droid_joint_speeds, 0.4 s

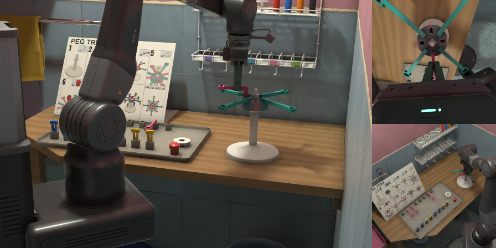R joints -22 29 81 0 71 53, 535 126 212, 0 0 -100, -50 -87 0, 6. Torso joints 421. Base. Camera -300 -1207 609, 43 85 -31, 90 -45 1

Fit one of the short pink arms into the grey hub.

[0.00, 0.01, 0.01, 0.00, -0.03, 0.00, 1.00, 0.000, 0.000, 0.000, 0.000]
